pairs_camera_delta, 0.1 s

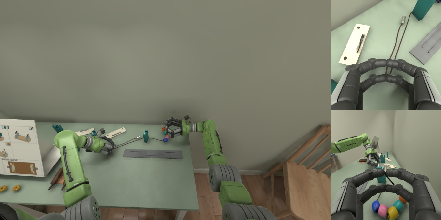R -2 103 739, -100 1 3, 2 -66 75, 1, tips 19 -9 131, 18 8 131, -18 6 130, -18 -6 130. L -320 216 742, 41 36 84, 70 46 -54, 0, tips 18 6 130, 18 -5 130, -18 -6 131, -18 6 131. Base. Camera 664, 0 -76 -65

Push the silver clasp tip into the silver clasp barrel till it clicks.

R: position x=+0 y=+0 z=+0 grip=-1 thumb thumb_x=+0 thumb_y=+8 thumb_z=-5 index index_x=+0 index_y=-13 index_z=-8 middle middle_x=+0 middle_y=-10 middle_z=-6 ring ring_x=+0 ring_y=+10 ring_z=-6 | L: position x=-2 y=+2 z=-2 thumb thumb_x=+0 thumb_y=-9 thumb_z=-6 index index_x=+0 index_y=+15 index_z=-10 middle middle_x=+0 middle_y=+15 middle_z=-10 ring ring_x=+0 ring_y=-15 ring_z=-10 | base forward=+0 left=+0 turn_left=+0.0
